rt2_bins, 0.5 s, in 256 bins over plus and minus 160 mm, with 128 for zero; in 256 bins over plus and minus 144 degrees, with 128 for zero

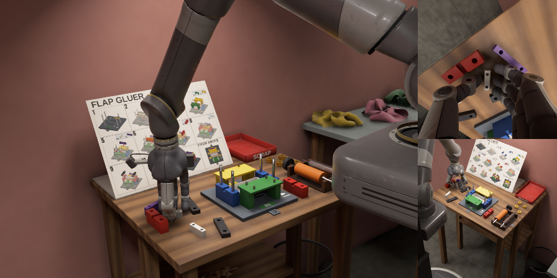R 612 179 25, 5 -5 -100, 74 -67 7, 23, tips 0 -24 176, 30 22 178, 0 22 178, -30 23 178. Base. Camera -238 735 547, 74 -60 -32, -64 -77 -4

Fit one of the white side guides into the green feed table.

0 128 128 128 128 128 128 232 128 131 127 128 124 128 128 124 128 128 124 128 128 128 128
